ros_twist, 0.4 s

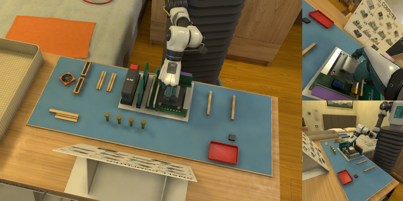R 506 -268 89, 2 1 -100, 94 -35 1, 50, tips 15 14 124, 24 79 126, 6 79 125, -10 43 56, -22 42 51. Base. Camera 1211 -505 1113, -54 12 -83, 15 99 5

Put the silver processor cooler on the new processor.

twist: {linear: {x: -0.001, y: 0.000, z: -0.021}, angular: {x: 0.00, y: 0.00, z: 0.00}}
gripper: {position: 0.036}
thumb: {thumb_x: 0.000, thumb_y: 0.000, thumb_z: 0.000}
index: {index_x: 0.000, index_y: 0.000, index_z: 0.000}
middle: {middle_x: 0.000, middle_y: 0.000, middle_z: 0.000}
ring: {ring_x: 0.000, ring_y: 0.000, ring_z: 0.000}
little: {little_x: 0.000, little_y: 0.000, little_z: 0.000}
cmd_vel: {linear: {x: 0.000, y: 0.000}, angular: {z: 0.000}}
